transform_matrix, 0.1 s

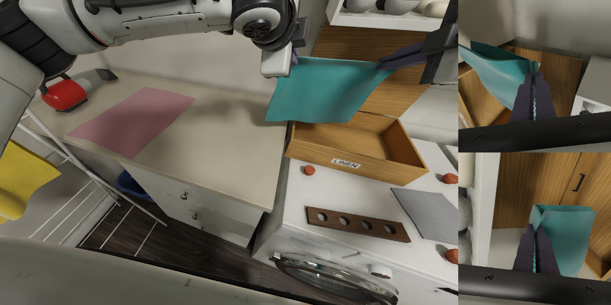R 629 -293 337, 84 9 -53, -53 -6 -85, 5. L 607 -65 341, 80 -37 -48, 53 5 84, 5. Base. Camera 147 14 481, 64 12 -76, 18 -98 0
right matrix: 0.108 -0.531 0.840 0.629 -0.994 -0.059 0.090 -0.293 0.002 -0.845 -0.534 0.337; gripper: 0.005
left matrix: 0.285 0.533 0.797 0.607 0.928 0.054 -0.368 -0.065 -0.239 0.845 -0.479 0.341; gripper: 0.005
base: 0.000 0.000 0.000

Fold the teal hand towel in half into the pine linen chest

right matrix: 0.100 -0.527 0.844 0.630 -0.995 -0.055 0.083 -0.294 0.003 -0.848 -0.530 0.337; gripper: 0.000
left matrix: 0.280 0.530 0.801 0.608 0.931 0.055 -0.361 -0.062 -0.235 0.846 -0.478 0.341; gripper: 0.000
base: 0.000 0.000 -0.040
